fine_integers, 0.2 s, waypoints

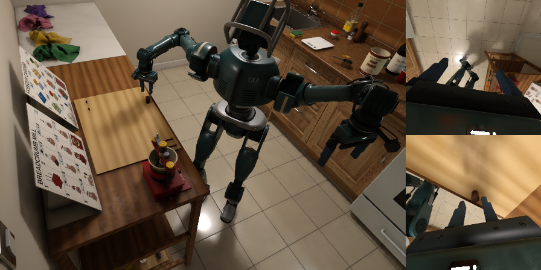R 136 -484 100, 0 0 -100, 16 -99 0, 37. L 438 432 433, 0 0 -100, 72 -69 0, 110. Base. Camera 1095 266 989, -66 -27 -71, -47 88 10
13557,-48356,9989,-31274,-2575,65,3667,43775,43204,43338,-28850,-12331,-41,11000,0,0,0

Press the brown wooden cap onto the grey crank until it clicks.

12496,-48917,7389,-31285,-2643,112,4089,43760,43179,43344,-28929,-12328,15,11000,-1,-3,0
